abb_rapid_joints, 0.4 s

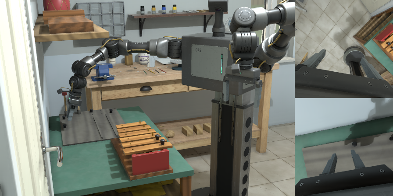R joints 97 61 -123 71 -51 0 -50, 577 -625 85, 29 -14 -95, -46 -89 -1, 44. L joints -37 140 43 100 -76 36 138, 499 389 364, 0 0 -100, 0 -100 0, 110. Torso joints 721. Base. Camera 1559 967 740, -68 -67 -29, -70 72 -3
T_ROB_R: MoveAbsJ [96.8,60.7,-123.0,70.6,-50.6,0.1,-49.6], vmax, fine, tool0;
T_ROB_R: g_MoveTo 44.3;
T_ROB_L: MoveAbsJ [-37.3,139.9,43.0,100.1,-75.8,35.6,138.1], vmax, fine, tool0;
T_ROB_L: g_MoveTo 110.0;
Set_torso [721.0];
Set_base [0.0,0.0,0.0];

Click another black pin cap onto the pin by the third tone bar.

T_ROB_R: MoveAbsJ [92.4,60.0,-123.3,59.6,-45.6,5.4,-55.0], vmax, fine, tool0;
Set_base [-0.1,0.0,0.0];
